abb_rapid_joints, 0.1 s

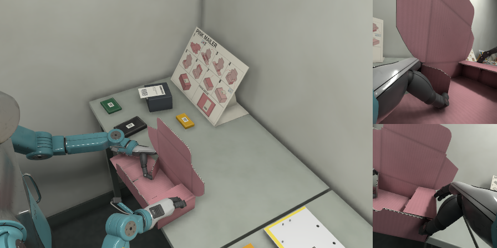R joints 18 23 -33 124 -2 -64 58, 496 -96 71, 34 37 -86, 94 -14 31, 87, tips 16 -4 124, 22 99 125, 4 98 125. L joints 30 23 -25 72 105 -40 -29, 563 98 19, 2 -84 -53, -92 19 -34, 57, tips 22 -12 120, 22 -84 125, 4 -84 125. Torso joints 295. Base. Camera 224 -707 1037, 37 65 -66, 87 -49 0
T_ROB_R: MoveAbsJ [17.7,22.7,-33.2,123.7,-2.2,-64.4,58.3], vmax, fine, tool0;
T_ROB_R: g_MoveTo 87.1;
T_ROB_R: Set_thumb [15.5,-3.9,124.2];
T_ROB_R: Set_index [21.7,98.7,125.3];
T_ROB_R: Set_middle [4.1,97.7,125.3];
T_ROB_L: MoveAbsJ [30.3,23.0,-25.5,71.8,104.7,-39.9,-28.8], vmax, fine, tool0;
T_ROB_L: g_MoveTo 57.2;
T_ROB_L: Set_thumb [21.7,-11.9,120.2];
T_ROB_L: Set_index [21.5,-84.2,124.9];
T_ROB_L: Set_middle [4.2,-84.0,125.1];
Set_torso [295.3];
Set_base [0.0,0.0,0.0];

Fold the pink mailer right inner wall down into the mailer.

T_ROB_R: MoveAbsJ [21.7,18.9,-37.2,122.6,-8.4,-74.7,55.3], vmax, fine, tool0;
T_ROB_R: g_MoveTo 72.1;
T_ROB_R: Set_thumb [16.7,1.0,125.1];
T_ROB_R: Set_index [21.1,95.0,126.1];
T_ROB_R: Set_middle [4.1,97.0,124.7];
T_ROB_L: MoveAbsJ [29.5,21.5,-24.6,69.9,104.9,-39.8,-34.5], vmax, fine, tool0;
T_ROB_L: g_MoveTo 64.8;
T_ROB_L: Set_thumb [-9.3,-3.3,116.2];
T_ROB_L: Set_index [21.9,-83.3,124.7];
T_ROB_L: Set_middle [4.3,-84.1,125.1];
Set_torso [294.4];
Set_base [-0.1,0.0,0.0];
